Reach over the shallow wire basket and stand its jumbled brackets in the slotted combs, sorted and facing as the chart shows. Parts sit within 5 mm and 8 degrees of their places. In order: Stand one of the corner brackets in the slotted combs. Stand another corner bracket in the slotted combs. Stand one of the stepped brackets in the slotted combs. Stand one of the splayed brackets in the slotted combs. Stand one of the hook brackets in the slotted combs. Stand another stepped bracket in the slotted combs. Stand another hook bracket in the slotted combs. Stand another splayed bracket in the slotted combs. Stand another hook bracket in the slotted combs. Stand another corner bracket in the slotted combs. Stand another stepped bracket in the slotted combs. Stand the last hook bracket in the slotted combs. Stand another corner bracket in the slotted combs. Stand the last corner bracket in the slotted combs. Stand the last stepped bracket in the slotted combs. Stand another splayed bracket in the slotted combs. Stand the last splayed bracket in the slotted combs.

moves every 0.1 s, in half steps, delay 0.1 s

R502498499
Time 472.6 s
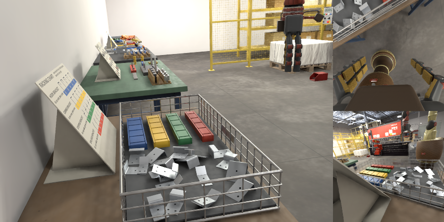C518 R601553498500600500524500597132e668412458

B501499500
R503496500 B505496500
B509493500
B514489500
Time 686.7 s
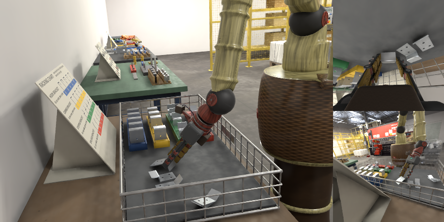C518 R494616460446579528454499411048e561463467

R503498500500500500490
hold
hold
hold
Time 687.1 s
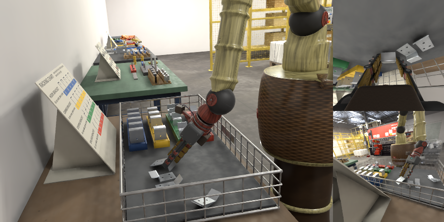C518 R494616460446579528454500411047e561464467

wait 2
R501488502
R502476503498502501500
R499450508495510504500
R498434517489522506500
R491436530479542512500
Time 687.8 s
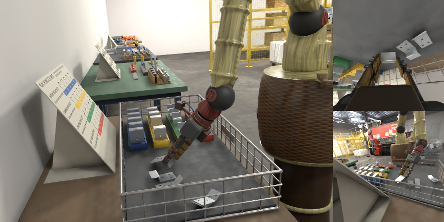C518 R494612460446579528451498413047e562460469

R488452543471560518500
R486464547469568522500
R486466544469568525500
R488466546469568525500
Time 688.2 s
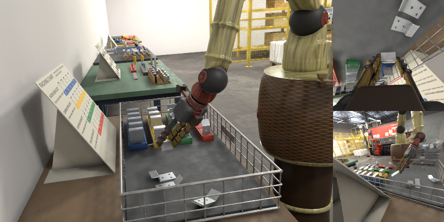C518 R491601468449579533423476440047e563452475

R489464547469568525500
R492466547470568524500
R492466547471568525500
R490466546473570527500
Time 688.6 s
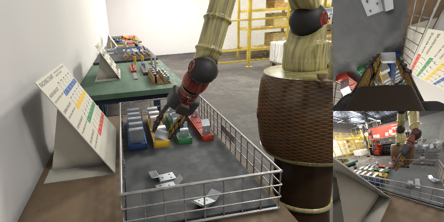C518 R488595477454580539412453492047e563449482

R490466546473570527500
R492468545473568527500
R493468546474568528500
R495468545477568529500
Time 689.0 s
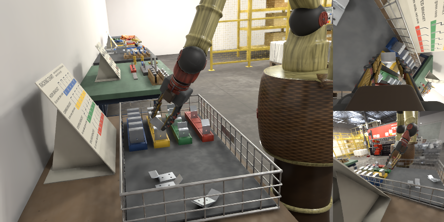C518 R486589487461580544432442545047e563446488

R495470545477568529500
R495474545477570529500
R495480545477570529500
R496484544480570529500
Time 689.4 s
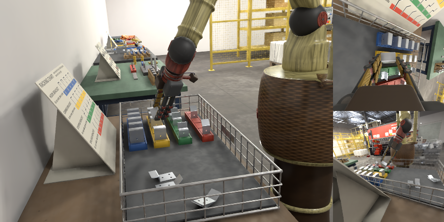C518 R484583496468582548478444580047e563443494

R498488545481568531500
R496492544481568531500
R498494542482570529500
R498494542484570531500
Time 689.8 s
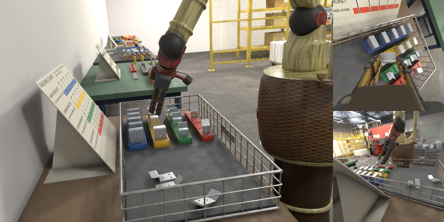C518 R482582506476583550533459585047e562444499

R498498542484570531500
R497506541485570530500
R498518542487570528500
R500544538488564527500
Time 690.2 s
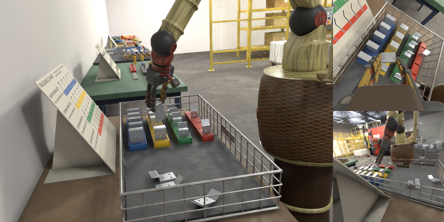C518 R481582514484585550579481558047e560445504

R499560531490556526500
R502552522494540518500
R500528513496522511500
R502508506
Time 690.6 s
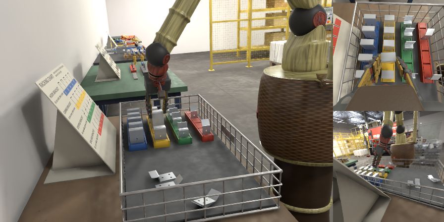C518 R480593521490587549598499522047e554454507

hold
hold
hold
R503502500500502500500
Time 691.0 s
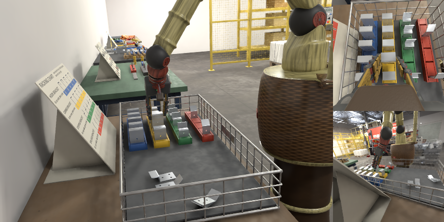C518 R480595522490587548598501519047e553454507

R503510500
R503516500
R503518500
R503522500
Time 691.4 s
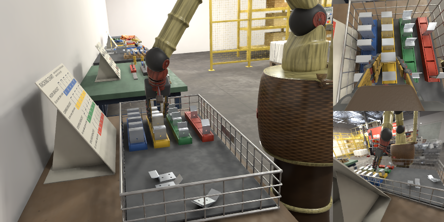C518 R480597522491587549598501518047e552456507

R503524500
R504522502
R501516502
hold
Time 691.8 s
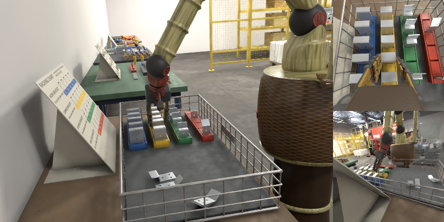C518 R481603521491587549598500518047e550460506

hold
hold
R504496502
hold
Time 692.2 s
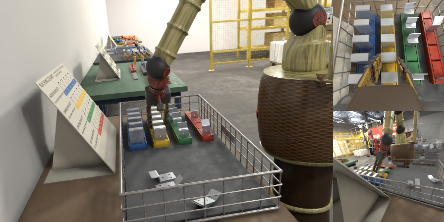C518 R480604521491587548598501518047e550461506

R504496502
hold
hold
hold
R504496502500500500511
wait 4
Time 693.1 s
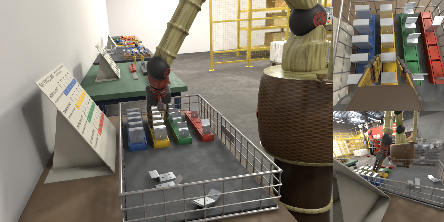C518 R481604522491587548598501518048e550461506

R501496502
hold
hold
hold
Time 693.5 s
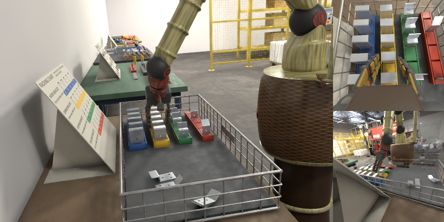C518 R481604522491587549598501518059e550461506

hold
R503488500
R503476498499498498500
R503454485498490494500
R507438467496480488460
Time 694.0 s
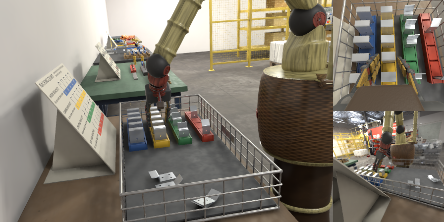C518 R481601521491587548598500519059e551459507

R509448434490462477460
R511470407485446468460
R511500394486436466500
R510518387482432468460
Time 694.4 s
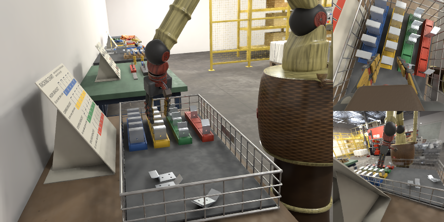C518 R482592506492592539586486549052e554451504

R513528388481430469460
R514526389479430473460
R514528389477430477500
R513526388477428480500
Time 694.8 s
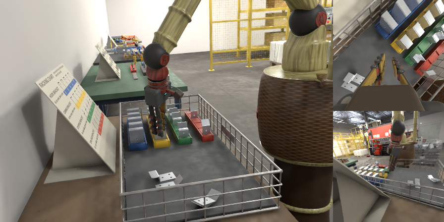C518 R485599482496597525546480586018e553453496

R513528385476426483500
R513528385477426487500
R515528396478432492500
R513524410479442493500
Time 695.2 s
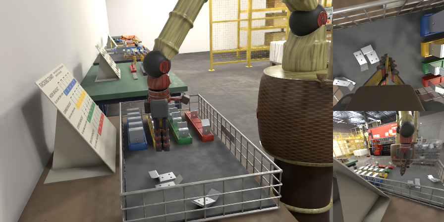C518 R487605458498600509494491599000e552458488

R510516439485458497500
R506508465490476500500
R504502486494490499500
hold
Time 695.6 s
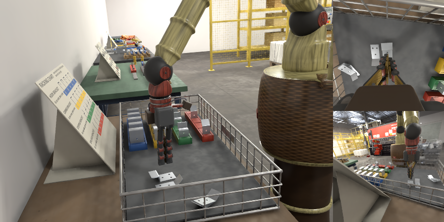C518 R489608446499600501468499595000e551461483

hold
hold
R504510502
R504522502
